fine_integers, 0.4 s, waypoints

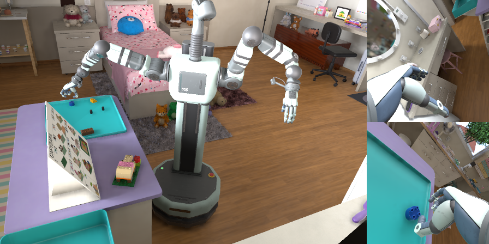R 49 -760 832, 0 -1 -100, 16 -99 1, 25, tips 13 14 91, 13 65 91, 6 36 62, -8 34 55. L 323 457 1042, 0 0 -100, -100 0 0, 81, tips 13 10 103, 18 -89 104, 3 -90 105, -11 -90 102. Base. Camera 1516 100 1688, -84 -8 -53, -14 99 6
4912,-75954,83217,31238,2580,62,2463,1312,1358,9064,1323,6524,9132,558,3638,6204,-812,3407,5535,32328,45720,104184,22206,-22212,-23,8060,1261,1028,10332,1775,-8901,10426,334,-8950,10525,-1055,-9013,10209,0,0,0

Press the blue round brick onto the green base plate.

4953,-75947,82615,31199,2560,60,2460,1306,1373,9065,1297,6497,9130,557,3657,6172,-815,3393,5475,32367,45778,104131,22200,-22201,-4,8060,1261,1028,10332,1775,-8901,10427,334,-8950,10525,-1055,-9013,10209,4,2,-3
